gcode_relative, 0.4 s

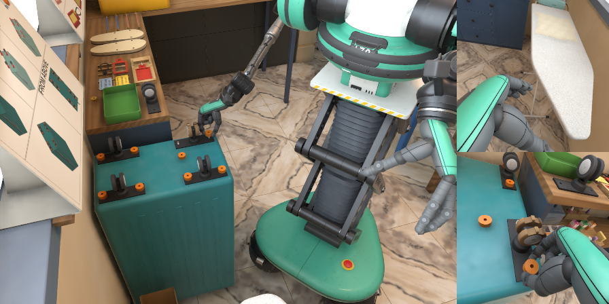R 199 -435 738, 24 8 -97, 34 -94 1, 10, tips 16 30 124, 16 63 125, 7 45 63, -10 43 56, -22 42 50. L 483 211 1109, 59 -40 -70, -36 -91 21, 96, tips 15 12 123, 21 -106 124, 4 -106 125, -13 -107 122, -28 -104 102. Base. Camera 944 232 1568, -58 -45 -68, -60 80 -2

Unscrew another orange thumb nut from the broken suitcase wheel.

T1 G91 G1 X-0.5 Y-0.5 Z5.2 A0.0 B0.0 C0.0 S0.0
